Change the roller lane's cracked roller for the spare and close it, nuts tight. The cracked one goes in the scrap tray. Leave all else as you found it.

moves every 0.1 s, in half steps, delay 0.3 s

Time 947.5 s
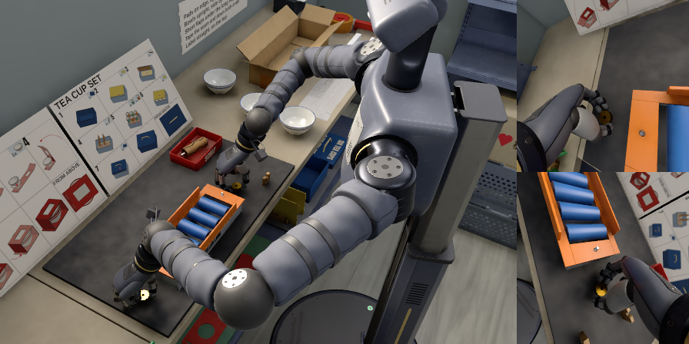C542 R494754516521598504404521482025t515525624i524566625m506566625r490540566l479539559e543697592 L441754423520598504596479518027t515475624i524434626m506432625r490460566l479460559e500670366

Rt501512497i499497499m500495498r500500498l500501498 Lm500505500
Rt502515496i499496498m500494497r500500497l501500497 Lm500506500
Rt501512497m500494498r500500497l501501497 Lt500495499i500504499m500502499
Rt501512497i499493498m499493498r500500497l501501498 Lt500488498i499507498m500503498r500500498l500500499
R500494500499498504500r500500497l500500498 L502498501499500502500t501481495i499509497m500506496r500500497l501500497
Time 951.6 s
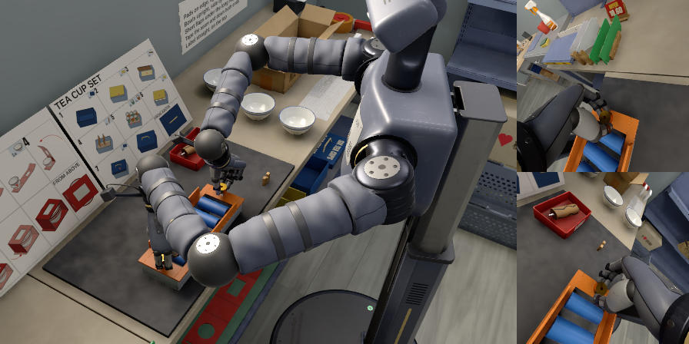C542 R485739500494599488545514588020t515528624i524563625m506562625r490543556l478542551e503667552 L452740439495599513468486594020t515474624i523439626m506440625r490457556l478458551e487678391

hold
hold
hold
R502502501499506502500 L500502500500508500500
R502506501499518502500 L500506500500518500500e499490497
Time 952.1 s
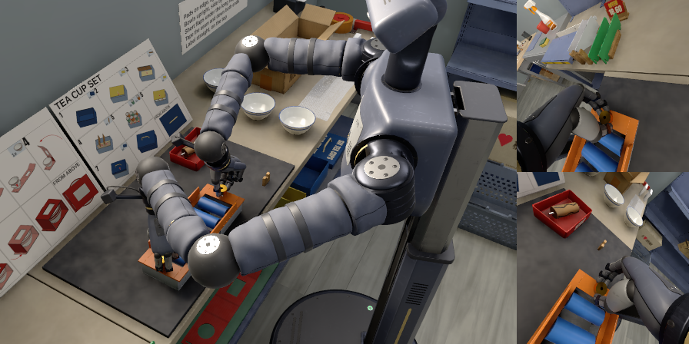C542 R485741500494599488545514588020t515528624i524563625m506563625r490543556l478542551e504668552 L452741439495599513468486594020t514474624i524439625m506440625r490457556l478458551e487678391

R500506500498534499500 L500506500502534501500e499480491
R501504498497550501500 L497506501502552501500
R503504499497578503500 L497504501503578499500
R501504496497602503500e513522527 L497504503504600499500e513476458
R501504496497612501500 L497506503505610497500
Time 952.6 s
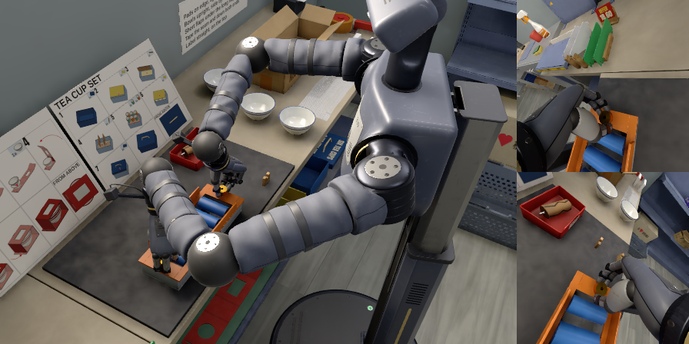C542 R485741500491599488561515578020t514528624i524563625m506562625r490543556l478542551e504671553 L452741439498599515487485598019t515474624i524439625m506441625r490457556l478458551e487675389

R499504496497614503500e520516544 L496504505503614497500
R499504496499614504500 L498504508503614497500
R497504495499614504500t503516496i497491497 L500504508503614497500
R495504494499614502500e531510556 L500504508503614499500
R495504496499612502500 L501504509501614498500
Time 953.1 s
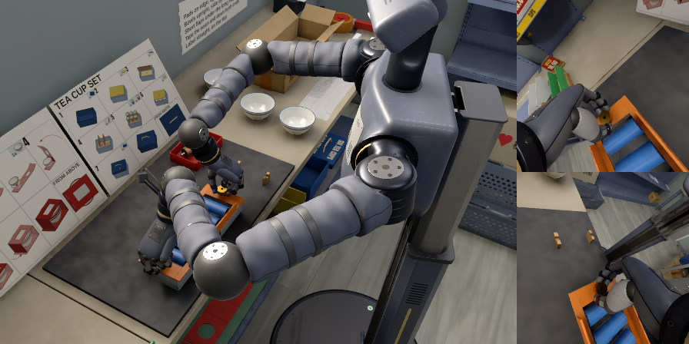C542 R485741499482598500598518504020t514528624i524563625m506562625r490543556l478542551e507675560 L451741439512598513566483573020t515474624i524439625m506440625r490457556l478458551e491670379

R494502498499606502500 L504504508501608498500
R494502500497602501500e533498548 L505504506503602499500e519486472
R496502501497596501500 L505504504503596499500
R496502501499588502500 L506504502500588500500
R496502501500584500500 L506502502500584500500
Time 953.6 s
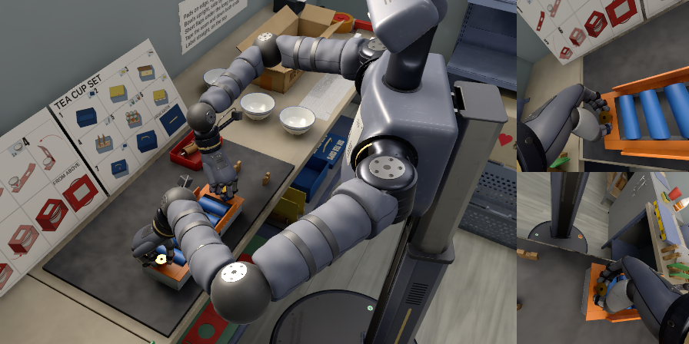C542 R485741499490598517552520417020t516527624i523563625m506561625r490543556l478542551e515677574 L451741440519598495596481478020t514474624i524439625m506440625r490457556l478458551e499667367

R497502503500584500500 L504502499501584498500
R497502503499584502500t501518495i499491498 L504504499501584498500
R497502503499586502500 L504502499501586498500e483508522
R497502503500592500500 L505502497500592500500t502483496i497512496m500506498
R499502504500598500500 L505502497498598499500e474510536
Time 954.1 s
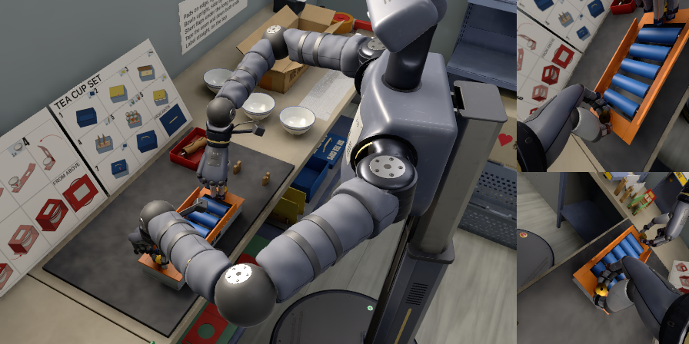C542 R484741499506598518471519406020t515527624i523563625m506561625r490543556l478542551e522676583 L451741440509598483547481414020t514474624i524439625m506440625r490457556l478458551e500665365

R499502504502606501500 L504502495498606499500
R499502504502610501500 L502502494499612497500e466506554
R501500503500612500500 L502502494499612497500
R501500503501614498500 L500502494500612500500
R501500503501614498500e476540436 L500502494500614500500e473498552
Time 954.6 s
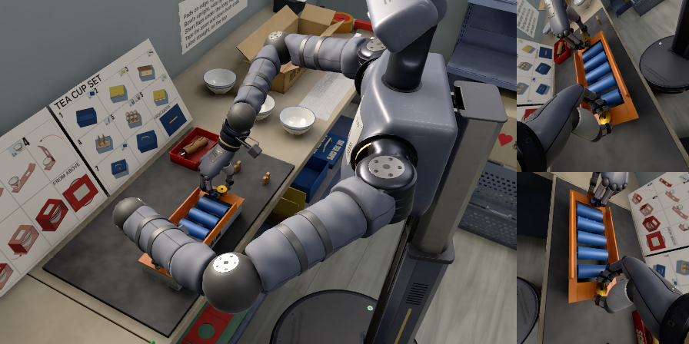C542 R484741499518598506408519465020t514528624i523563625m506562625r490543556l478542551e523682582 L452741440492598483461481410020t515474624i523438626m506440625r490457556l478458551e495668373

R504500501503612499500e463502438 L498500493498614499500
R504498499501612498500e451458443 L495498494497614501500
R504496499501612498500e450436447 L495496494499614502500
R504494499501614498500e456432453 L495496496500612500500
R503492499501606498500e474466463 L494494498500604500500
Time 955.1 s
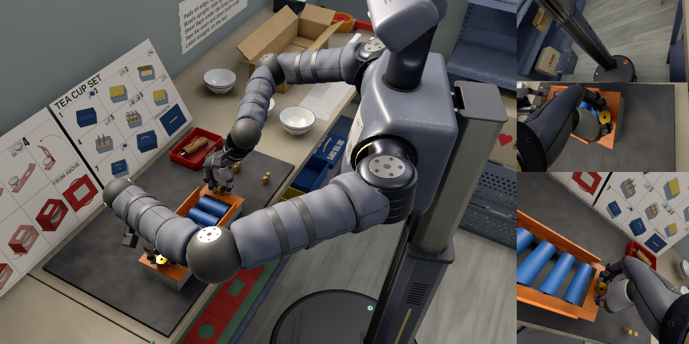C542 R484741500512598485433519571020t514528624i523563625m506563625r490543556l478542551e513687565 L452741440481598501402481502020t516473624i523438626m506440625r490457556l478458551e486667390

R503492499501566498500t504516496 L494492500499566502500
L496494501499524502500
R501494498
hold
Rt502512496i499492497m500493497 Lt501489497i499511497m500506498
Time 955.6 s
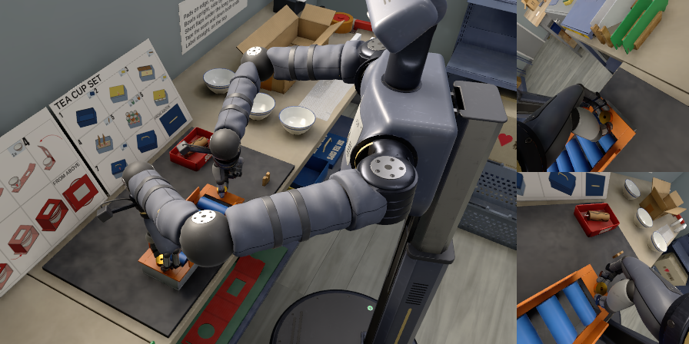C542 R485741500498598481508519598020t514528624i523564626m506563626r490543556l478542551e508680558 L452741439488598515435481574020t515473624i523437626m506439626r490457556l478458551e485664393

R499498497497494501500t501504499i500497499m500498499 L497498501501494503500t500496499i500504499m500502499
R498500499494482500500t500499500i500501500m500501500e498476512 L497502501505480506500t500501500i500499500m500499500
R498498499492446500500t500498500i500502500m500502500e498456520 L499500502506444508500t500502500i499498500m500498500
R494496498492410498500t500497500i499503500m500503500 L501496504504410508500t501503500i499497500m500497500
R492496500493394496500t500495500i499503500m500504500e512460543 L501496504504394508500t501504500i499496500m500497500e510508474
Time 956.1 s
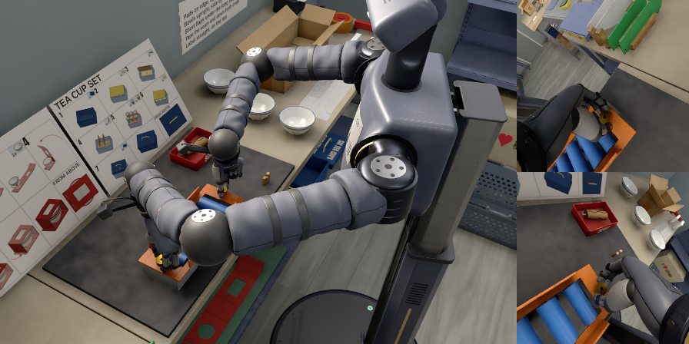C542 R485741500498598481506519598021t515528624i524565626m506564626r490543556l478542551e508680558 L452741439488598514435481573021t515473624i524437626m506438626r490457556l478458551e485664393

R494494500493392496500t500496500i500504499m500505499r500498504l500498504e517468545 L500494506502392507500i500493499m500493499r500502504l501502503
R499494497495392496500t500498500i500502500l500499503 L502494507500392506500t500501500m500494498r500501504l500501503
R499496497497392497500m500501500r500498506l501498505 L503496505500392506500t500499500i501498499m500496499r500502507l500502505
R499498496499390497500l501500503 L501498504501392504500m500501500l500501503e518500462
R500498494501390498500r500500504l500500503 L497498503499392502500i500501500m500502500r500500503l500500503
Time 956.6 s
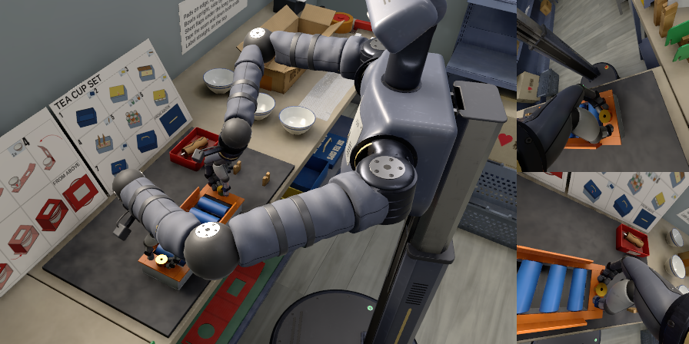C542 R484740499518596480435527571031t515523624i523570626m506569626r490542557l478541552e510669567 L452740440473596501404473504032t515478624i523431626m506432626r490458557l478459552e487666387

R499498496500392500500r500500502l500500502 L495498503500392500500r500500502l501500502
R501500496500394500500r500500502e512478521 L495500503500392500500i500501500r500500502e522490463
R503500497500396500500r500500502l501500501 L497500501500396500500l500500501
R505500497500400500500l501500501 L496498501502400501500r500500501l500500501
R505500497500400500500 L496500499502400501500e516488476
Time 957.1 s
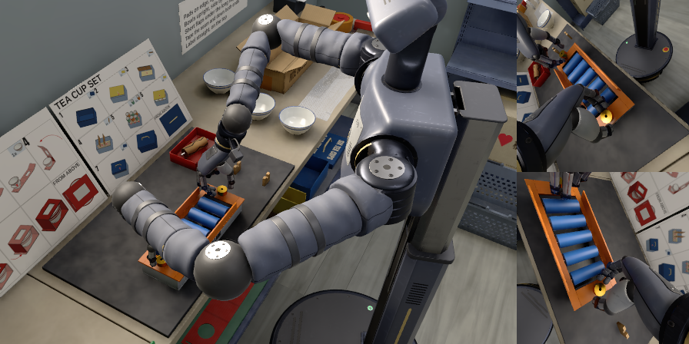C542 R484739499529596506407529480033t515523624i523570626m506571626r490541564l478540558e515664577 L451740440484595475449470419033t515477624i524429625m506429625r490459564l478460558e492667377

R503500497500400500500l500499501 L494500498500400500500
R504500499500402500500 L496500499500402500500l501501501
R506500500500402500500 L497500497500402500500
R506500502499398502500 L497498497500398500500e509526490
R506500502500394500500 L497500497500394500500
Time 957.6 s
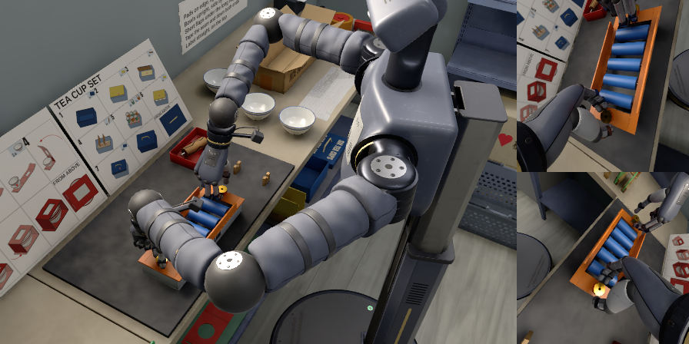C542 R484739499511595528464530412033t515523624i523570626m506571626r490541566l479539559e515661577 L451739440511596473538471412033t515477624i524429625m506429625r490460566l478460559e497663370

R504500501500392500500e482512469 L498502493500392500500
R503500503500390500500 L499498496500392500500
R505502506500390500500e480502464 L501500496500390500500
R503502505500392500500 L501500496500390500500
R500498506502392501500e484494466 L503500497500392500500e480510531
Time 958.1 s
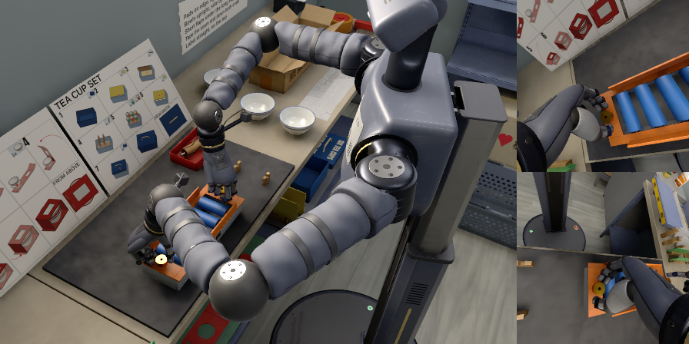C542 R485739499481596522562529427033t515523624i523570626m506571626r490541566l478539560e511666570 L451739440529596498595471493033t515477624i524429625m506429625r490460566l479461560e497667370

R500498506500392500500 L505500497500392500500
R498502506501392498500e485488468 L505502497498390499500e477504541
R497506503504392495500 L506506500493390502500
R495508503507392492500 L504506501489392501500
R496508501509392492500e487488462 L504508501488392498500
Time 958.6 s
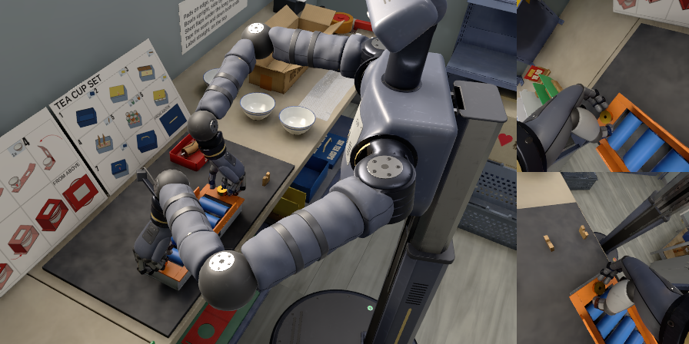C542 R485739499471596497595529507033t515523624i523570626m506571626r490541566l478539560e507665563 L451740439518596523562471573033t515477624i524429625m506429625r490460566l479461560e493670376

R496506501508412494500e490482472 L504506501490414499500e490534539
R500504500503456497500 L504504501496456501500
R503500499501490498500
hold
hold
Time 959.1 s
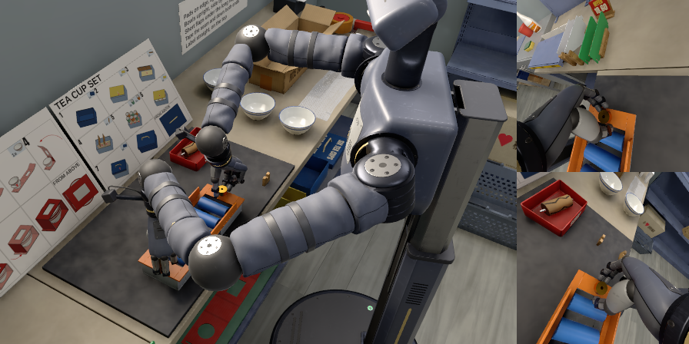C542 R484741500489598482548521585033t515523624i523570626m506571626r490541566l478539560e504661554 L451741440495598520473479594033t515477624i524429625m506429625r490460566l479461560e488676388

Rt500505500i501494500m501495500 L500500500500502500500t500495500i500504500m500504500
R500500500500502500500 L500500500500504500500
Rt500505500i500493500m500494500 Lt500495500i500504500m500504500
R500500500500504500500t500505500i500498499m500500499 L500500500500502500500t500496500i500504500m500504500
Rt500502500m500500499 L500500500500502500500t500501500i500504500m500504500
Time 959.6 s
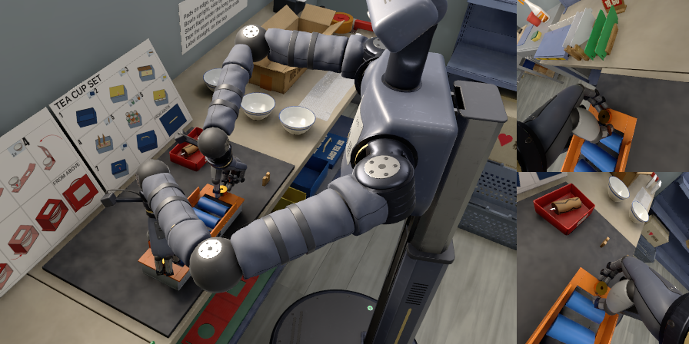C542 R485741499491598481544521587028t515525624i524567626m506568626r490541566l478539560e503661553 L452742439494598520469479593028t515475624i524432625m506432625r490460566l479461560e488677388

R501500498500506500500t501506498i499494498m500495498 L500500500500506500500i500502500m500499500
R501500498500520500500t502512497i498491498m500491498r500500497l501501498 L498500499500522500500t500493498m500502499l500500499
R502500501500542500500t502516495i498488497m499490497 L497500501500542500500t501485496i499504499m500505498r500500497l500500498
R503500499499574502500r500500497l501501497e503512509 L497498501500574500500t501481495i498507498m500508497l501500497
R503500497499600502500r500500497 L496498499500600500500t501484496i498508498m500508497r500500497
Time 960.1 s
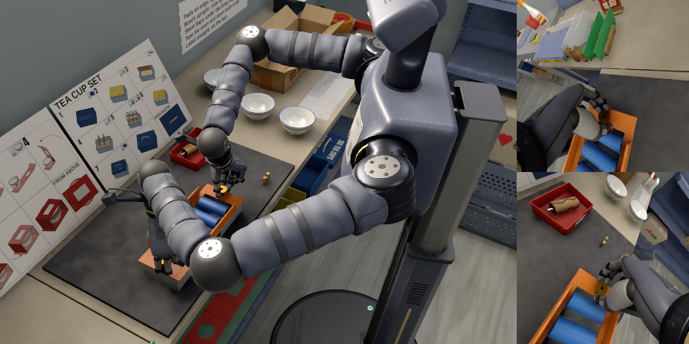C542 R485741499490598482547521586023t515529624i524566625m507567625r490541566l478539560e503662553 L452742439494598520472479594024t515474625i524436625m506435625r490460566l479461560e488677388

R502498494498612499500l500500498e510518528 L496500499502610501500i499509497m500509497r500500497l501499497e515474459
R502498494498614499500r500500497l500500498 L496500501502614501500t500484495r500500497
R500500494500614500500e520514544 L497498503500614500500i499507498r500500497l500500498
R500500494500612500500t502516495r500501497l500501498 L497498503499614502500m500507497r500500497l500500498
R497500495499612502500e527502555 L499500504502614501500
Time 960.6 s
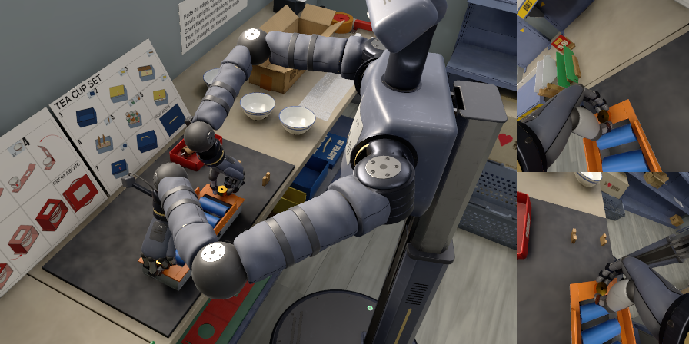C542 R485741500480598494593521530020t514529624i524564625m506564625r490541561l479540556e505666557 L451742440510598519543479588020t516471624i523436625m506436625r490460562l479461556e490673382

R497500495499612502500m500494498r500501498l500501498 L499498502502612501500r500499498l500499498
R497498497497608501500e528490551 L499498502500608500500e523482465
R497498497497602501500r500501498l500501498 L499500504500602500500e516478476
R497500497500594500500 L499498502502594501500r499499499l500499499e508478488
R494498498500588500500 L499498502502588501500
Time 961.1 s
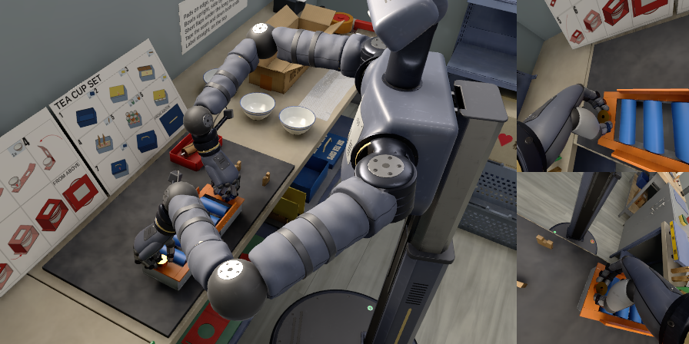C542 R485742499485598515570521432020t515529624i524564625m506564625r490541558l478541553e511668570 L451742440521598500598479502020t516471624i523437625m506436625r491460558l479460553e498668369

R494500498500586500500 L499500502500584500500
R496500499500584500500 L499498502501584498500r500499499l500499499
R496498501498584499500 L499498502501584498500
R496500501500586500500 L499500502501584498500
R496500501500588500500 L501500503501586498500e482502524
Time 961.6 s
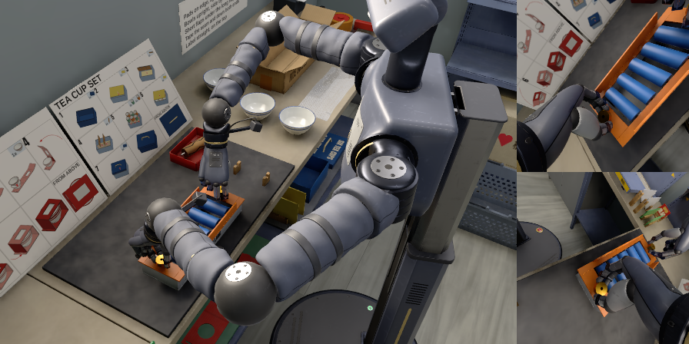C542 R485742499502598521490521403020t515528624i524563625m506563625r490542556l478542551e517663579 L452742440513598483563479425020t516471624i523437625m506436625r490458557l478459551e500664365

R497500501500588500500 L502498501501588498500t498483495r500499500
R497500503500594500500 L502498501501596498500
R497500503500604500500 L502500501501604498500e471514547
R497500503501610498500 L502500501500608500500
R499500504501614498500 L502498501500612500500e468504557
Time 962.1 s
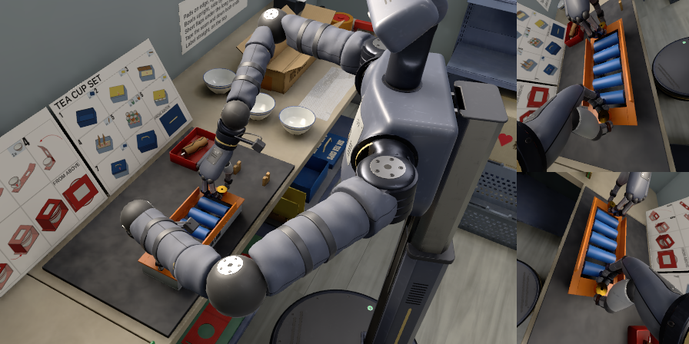C542 R485742499516598512422520441020t514529624i524563625m506564625r490542556l478542551e518664581 L452742440497598479488479403020t517471624i524436625m506436625r490457556l478458551e496666371

R499500504503616499500 L503498499499616497500
R501500503503614499500e473536445 L503498499499616497500e474494555
R503498503501614498500 L503500499499614497500t498485495
R503500503501616498500e481526448 L500498500498614499500e482488536
R504500501501616498500e476498450 L500498500498614499500
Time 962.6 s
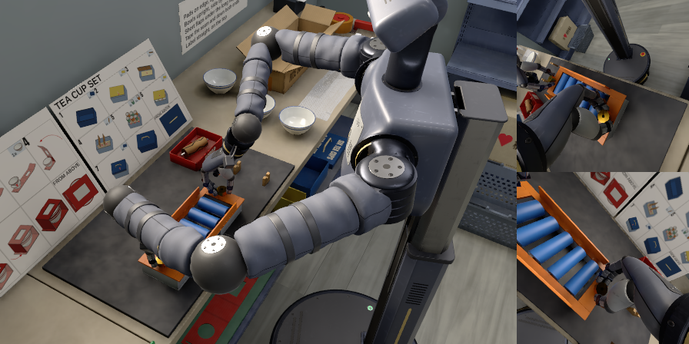C542 R484742499519598491410521537020t513528624i524563625m506564625r490542556l478542551e513674572 L452742439480598492410479462020t516470624i524436625m506435625r490457556l478458551e489669383

R504500499501614498500e478488457 L500498500498614499500
R504500501501584498500 L500498500498584499500
R502498501501538498500 L502498501498538499500
hold
hold
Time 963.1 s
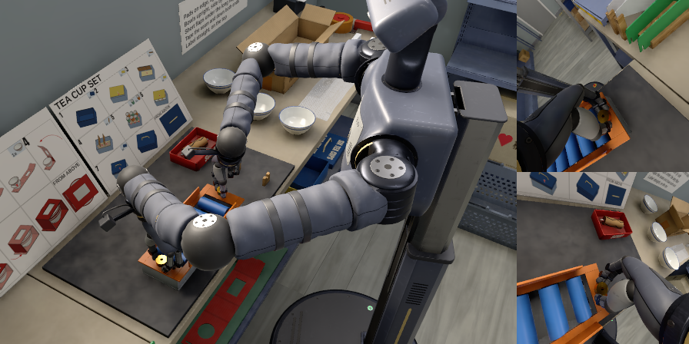C542 R484742500499598479499521598020t513529624i524563625m505564625r490542556l478542551e508678559 L451742439485598515430478568020t515470624i524436625m506435625r490457556l478458551e485665392

R503498499499494497500t504512497i499494499m501495499 L504498501500494500500t499489497i500505498m500506498
R501498498499482497500t501504500i500498500m500499500e497480503 L504498501500482500500t500497499i500502499m500502499
R498496499496446499500t499499500i500501500m500501500e497456516 L503496503501446503500t500501500i500499500m500499500
R496494501492410500500t499498500i500501500m500502500 L505494504505410506500t500502500i499497500m500498500
R496494499492394498500t499496499i499503499m500503499e513460544 L505492506504394508500t500503500i499496500m500497500e512504468
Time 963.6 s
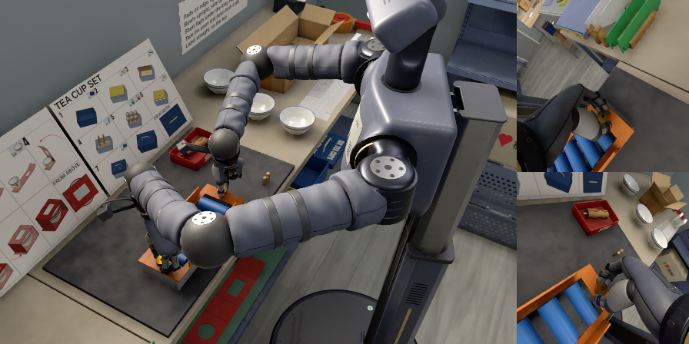C542 R484742500498598479506521598020t513529624i524563626m506564625r490542556l478542551e507678558 L451742439486598516435479573021t515471624i524436625m507435625r490457556l478458551e485665392

R496494499493390496500t500496499i500505499m500503499 L503492505502392507500t500503500m500497500e511498470
R496494499495390494500t501497500i500505500m500503500r500498503l500499501e521482546 L503494505500392506500i500498500m500499500e518500464
R497494497497392495500t502498500i500503500r500498506l501498505 L501496504498392506500t500502500i500498500r500502502l500501502
R499498496499392497500t502499501i499501500m501501500r500499505l500499504 L499498504499392504500m499500500r500503504l500501503
R501500496500392500500r500500503l501499505e518478531 L497498503499392502500m500499500r500503504l501502506e520496462
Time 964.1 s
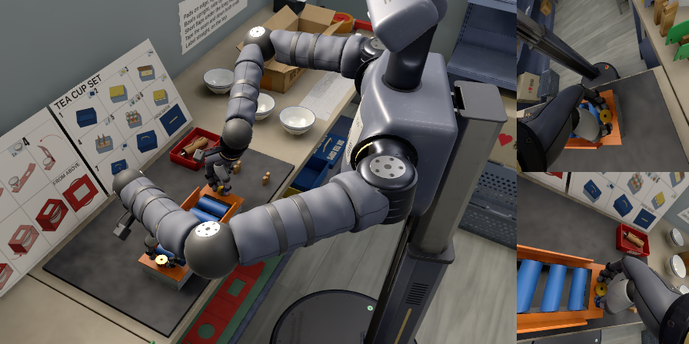C542 R484740499518596480435527571028t512525624i524567625m506568625r490542556l478542551e509668567 L452740440473596501404473504028t514474624i523432625m507431625r490457556l478458551e487666387

R502500494500392500500r500500502l501499504 L497498503500390500500m500499500r500501506l500501503
R502500494500392500500r500500502 L495500503500392500500e519490466
R503500497500396500500r500500502l500500502 L496500501500396500500t501501500r500499503l500500502
R503498497500400500500r500500502e503482505 L496498501502400501500r500500502
R503498497500400500500r500500502l500500501 L496500499502402501500r500500502
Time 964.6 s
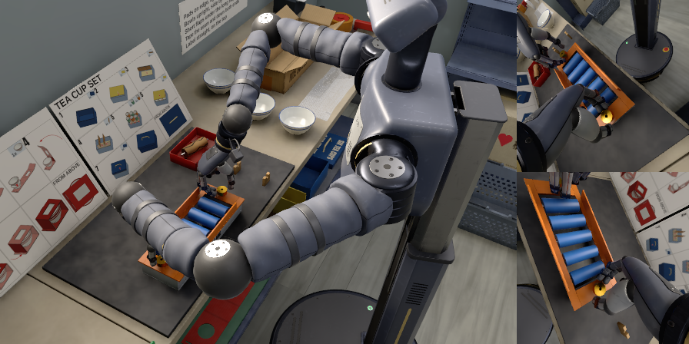C542 R484740499529596506406529480033t514523624i524570625m506571625r490540562l479540557e515663576 L452740440484596475449470419032t514476624i523430625m506430625r490460561l478460556e492666377

R505500497500400500500r500500502 L497500497500402500500l500500502
R506502500500402500500 L496500499500402500500e508486488
R504500501499404502500 L496500499500404500500l501500501e507500492
R504500501499402502500 L499500497500402500500l501501501e509526490
R506500502500398500500 L497500495500396500500
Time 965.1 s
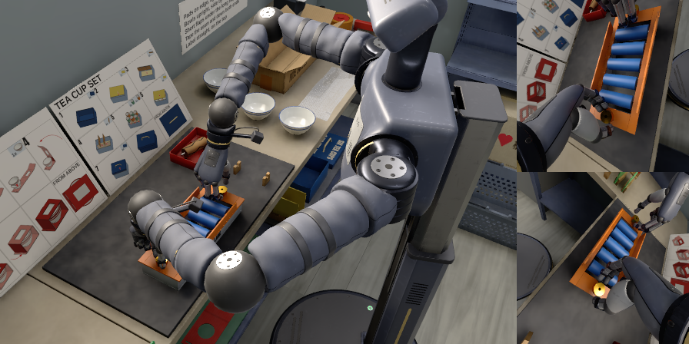C542 R484740499511596527464530411033t515523625i524570625m507571625r490540565l479539560e515660577 L451740440511596473537471412033t515477624i523430625m506430625r490460566l478460558e497663370

R506500502500394500500 L498500493500392500500
R505500504500390500500e480510464 L497498495500392500500
R505500506502390501500 L499500496500390500500
R503500505502392501500 L503500497500390500500
R501500504500392500500e484498466 L503500497500392500500
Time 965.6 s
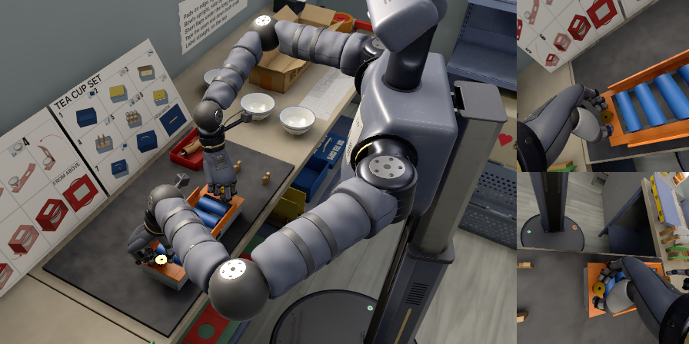C542 R485740499484596524552529420033t515523625i524570625m507571625r490540566l479539560e512665572 L451740440529596494594471481033t515477624i523430625m506430625r490460566l479461560e498666369

R499500504500390500500 L503500497500392500500
R498502506501390498500e485486466 L505504497498390499500e474502542
R498506506504392495500 L506506500494392500500
R496506505507392492500 L504504501489392501500
R496508501509392492500e487486462 L505508504487392500500
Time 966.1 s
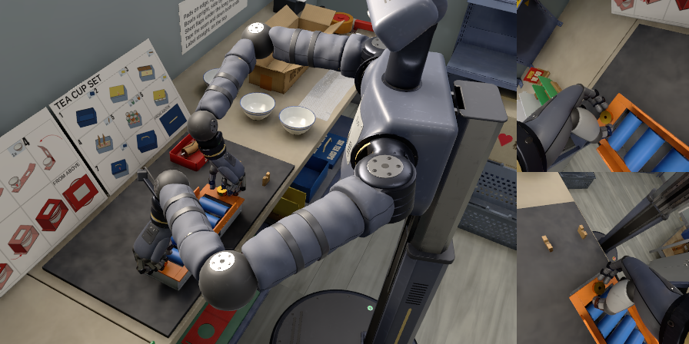C542 R485739499470596498595530506033t515523625i524570625m507571625r490540566l479539560e507665562 L451740439519596522563471572033t515477624i523430625m506430625r490460566l479461560e493670376

R496508499506410494500e491482470 L503508503490408499500e492542537
R498504499504452495500 L502504501496452501500
hold
L500498500500500500500
L500500500500500500500
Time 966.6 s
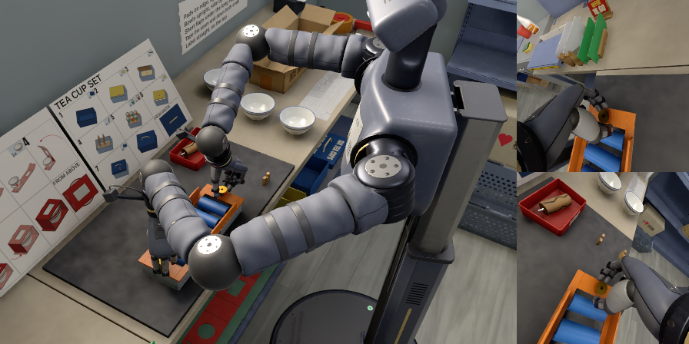C542 R485742499489598481549522585033t515523625i524570625m507571625r490540566l479539560e504661554 L451741440495598521474479594033t515477624i523430625m506430625r490460566l479461560e488676388

Rt500506500i500496500m500495500 Lt500496500i500504500m500505500
R500500500500502500500 L500500500500502500500
Rt500505500i500496500m500495500 Lt500496500i500504500m500505500
R500500500499504502500t500505500i500495500m500501500 L500498500500502500500t500497500i500504500m500499500
Rt500502500i500499500m500499500 L500498500500504500500t500497500m500499500
